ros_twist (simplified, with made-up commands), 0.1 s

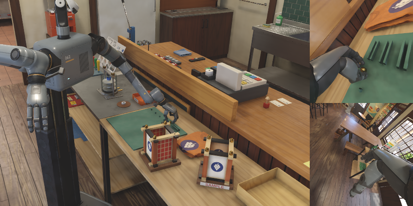R 417 -503 554, 0 0 -100, 64 -77 0, 96, tips 17 -13 122, 29 106 123, 6 107 125, -18 107 121. L 408 566 30, 0 -1 -100, -93 -38 0, 24, tips 17 -26 123, 25 -67 125, 6 -68 125, -13 -40 66. Base. Camera 1273 -1203 1149, -44 78 -45, 87 50 2

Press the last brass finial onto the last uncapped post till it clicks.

right_twist: {linear: {x: 0.000, y: 0.000, z: 0.000}, angular: {x: 0.00, y: 0.00, z: 0.00}}
right_gripper: {position: 0.096}
right_thumb: {thumb_x: 0.000, thumb_y: 0.000, thumb_z: 0.000}
right_index: {index_x: 0.000, index_y: 0.000, index_z: 0.000}
right_middle: {middle_x: 0.000, middle_y: 0.000, middle_z: 0.000}
right_ring: {ring_x: 0.000, ring_y: 0.000, ring_z: 0.000}
left_twist: {linear: {x: 0.005, y: -0.003, z: 0.001}, angular: {x: 0.00, y: 0.00, z: 0.00}}
left_gripper: {position: 0.025}
left_thumb: {thumb_x: 0.000, thumb_y: 0.000, thumb_z: 0.000}
left_index: {index_x: 0.000, index_y: 0.000, index_z: 0.000}
left_middle: {middle_x: 0.000, middle_y: 0.000, middle_z: 0.000}
left_ring: {ring_x: 0.000, ring_y: 0.000, ring_z: 0.000}
cmd_vel: {linear: {x: 0.000, y: 0.000}, angular: {z: 0.00}}
